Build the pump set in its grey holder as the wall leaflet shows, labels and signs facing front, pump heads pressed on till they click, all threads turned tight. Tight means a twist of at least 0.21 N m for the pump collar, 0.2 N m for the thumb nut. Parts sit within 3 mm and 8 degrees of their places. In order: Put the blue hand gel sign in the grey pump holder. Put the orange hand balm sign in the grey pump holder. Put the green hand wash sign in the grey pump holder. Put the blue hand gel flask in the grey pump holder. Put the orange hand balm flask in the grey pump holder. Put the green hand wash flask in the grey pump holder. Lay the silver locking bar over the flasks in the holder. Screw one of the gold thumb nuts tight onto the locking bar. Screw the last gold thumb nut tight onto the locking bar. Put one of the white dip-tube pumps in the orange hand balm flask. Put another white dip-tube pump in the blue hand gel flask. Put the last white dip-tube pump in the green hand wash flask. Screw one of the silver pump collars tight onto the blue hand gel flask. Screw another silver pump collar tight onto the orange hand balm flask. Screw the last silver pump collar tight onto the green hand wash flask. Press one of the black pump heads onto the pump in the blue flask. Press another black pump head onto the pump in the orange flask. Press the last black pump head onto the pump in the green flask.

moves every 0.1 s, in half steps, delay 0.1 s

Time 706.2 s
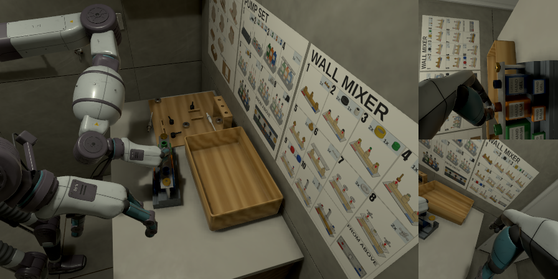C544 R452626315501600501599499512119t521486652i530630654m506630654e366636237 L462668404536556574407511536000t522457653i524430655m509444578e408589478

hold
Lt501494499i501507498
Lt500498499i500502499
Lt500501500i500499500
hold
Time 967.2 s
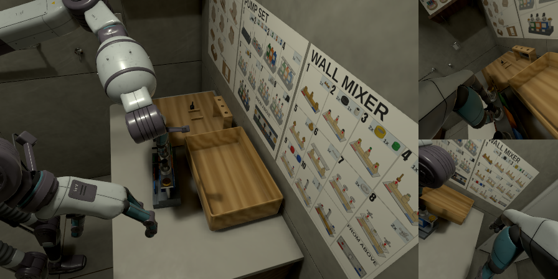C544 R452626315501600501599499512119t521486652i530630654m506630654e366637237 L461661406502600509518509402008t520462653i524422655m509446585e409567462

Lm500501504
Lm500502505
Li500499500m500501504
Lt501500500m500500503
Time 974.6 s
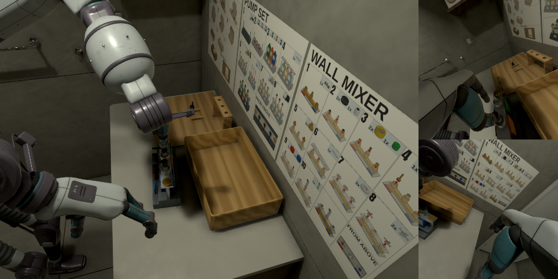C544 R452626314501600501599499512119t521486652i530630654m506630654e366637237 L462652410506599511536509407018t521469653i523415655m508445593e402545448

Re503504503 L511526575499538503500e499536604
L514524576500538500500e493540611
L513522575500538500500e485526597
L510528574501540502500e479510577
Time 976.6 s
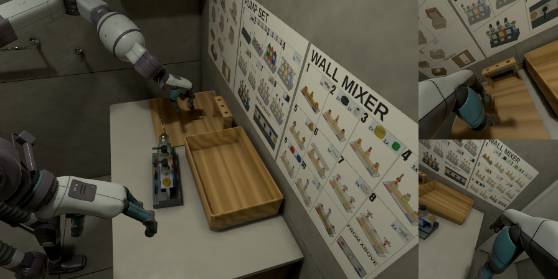C544 R452626315501600501599499512119t521486652i530630654m506630654e366637237 L475676487505600502414505450018t521469653i523415655m508445593e361582538

L514526578498538501500e445532539
L515526576497538499500e457518528
L515526574498540501500e467510520
L515520574498540501500e471520518
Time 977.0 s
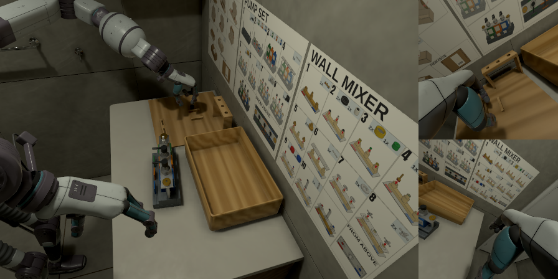C544 R452626315501600501599499512119t521486652i530630654m506630654e366637237 L478682503503600501403503476018t521469653i523415655m508445593e352586544

L515522574498538501500e474532517
L513528575497536499500e483528511
L516528567497532499500
L513536553497526499500
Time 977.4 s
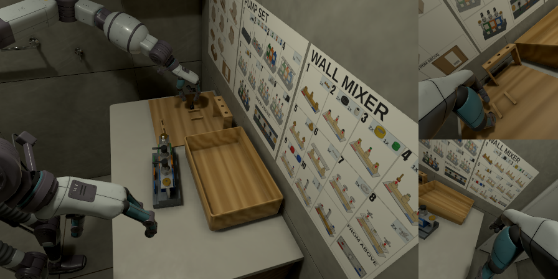C544 R452626315501600501599499512119t521486652i530630654m506630654e366637237 L480687517502600500400502501018t521469653i523415655m508445593e349591546

L506542530
L503534512500506500500
L501518502
hold
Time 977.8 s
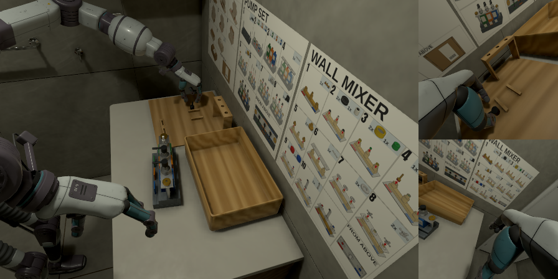C544 R452626315501600501599499512119t521486652i530630654m506630654e366637237 L481694521501600499400501509018t521469653i523415655m508445593e350595545

hold
hold
hold
L503510497502498499500
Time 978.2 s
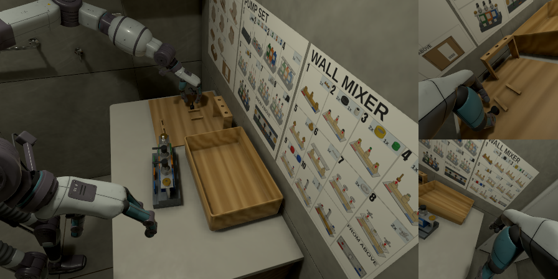C544 R452626315501600501599499512119t521486652i530630654m506630654e366637237 L481694521501600499400501509018t521469653i523415655m508445593e350595545

L504520494504498500500
L503526492
L502526495503500501500
L500524500503500501500
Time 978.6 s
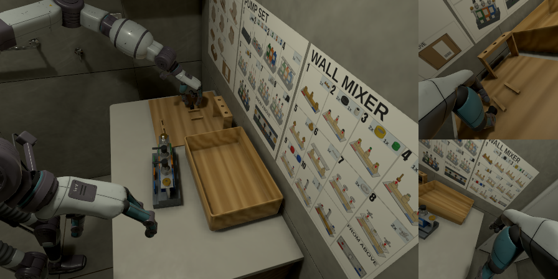C544 R452626315501600501599499512119t521486652i530630654m506630654e366637237 L482698520501600501400501508018t521469653i523415655m508445593e352596544

L501520502e509500494
L501510502
hold
hold
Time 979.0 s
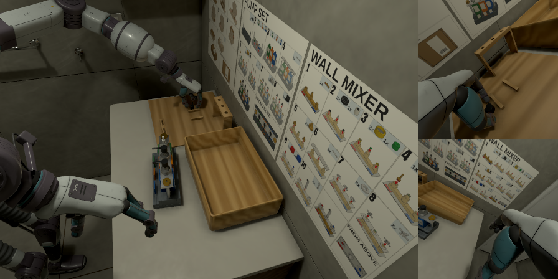C544 R452626315501600501599499512119t521486652i530630654m506630654e366637237 L482701520500600502400500508018t521469653i523415655m508445593e354596543

hold
L500500500t500495500i500505500
Lt500494500i500507500
Lt500494500
Lt500495500i501507500
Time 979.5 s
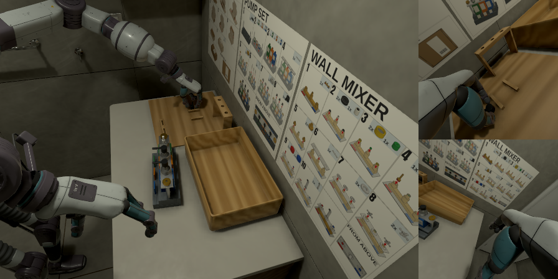C544 R452626315501600501599499512119t521486652i530630654m506630654e366637237 L482701520500600502400500508011t521464653i523420655m508445593e354596543

Lt500495500i501507500
Lt500499499i500503499
Lt501490497i502511496m500501498
Lt502479493i503520492m500501496
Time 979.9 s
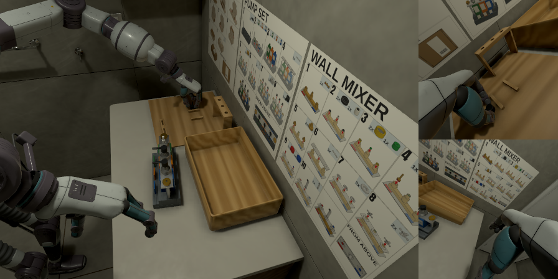C544 R452626315501600501599499512119t521486652i530630654m506630654e366637237 L482701520500600502400500508007t521463653i524424655m508445593e354596543

Lt503471490i505527489
Lt503472490m500500496
Lm500500496
Lm500500496
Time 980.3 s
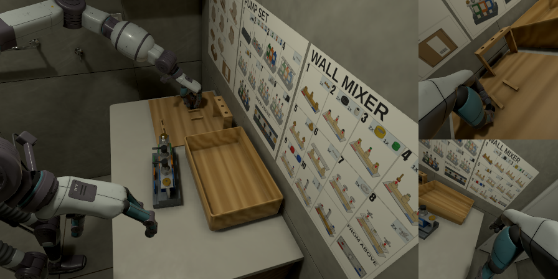C544 R452626315501600501599499512119t521486652i530630654m506630654e366637237 L482701520500600502400500508005t521461653i525425655m508446588e354596543

Lm500500496
hold
Lt504474491m500500496
L500492500
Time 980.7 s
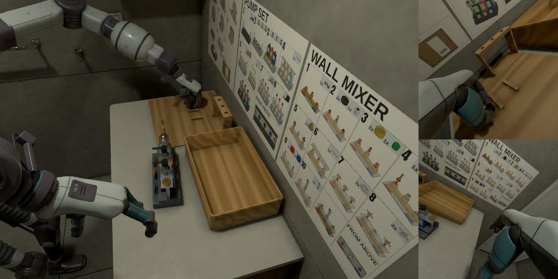C544 R452626315501600501599499512119t521486652i530630654m506630654e366637237 L482701520500600502400500508005t521460653i525425655m509446583e354596543

L500478500m500500496
L499462492500496500500
L494450481500490500500m500499498
L490452463498482501500
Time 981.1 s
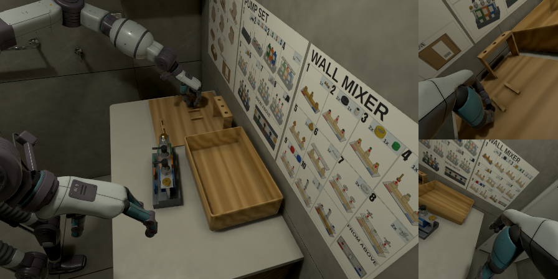C544 R452626315501600501599499512119t521486652i530630654m506630654e366637237 L481694518501600502400501505005t521460653i525425655m509446579e352594544

L487460445499474503500
L486470432501466502500t505473491m500499499e509478494
L486472428501464502500e517478489
L483472427501462502500
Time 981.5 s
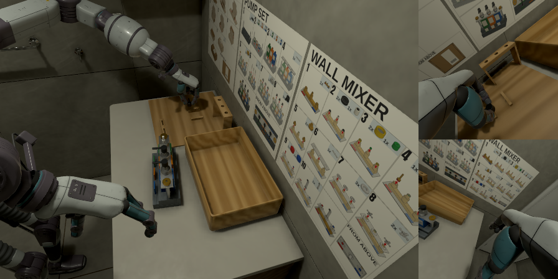C544 R452626315501600501599499512119t521486652i530630654m506630654e366637237 L479687506500600501402500483005t521460653i525425655m509444578e353589544

L483470427501462502500
L483474425503462501500
L483476427503462501500e540488475
L485474426501462502500e547480468
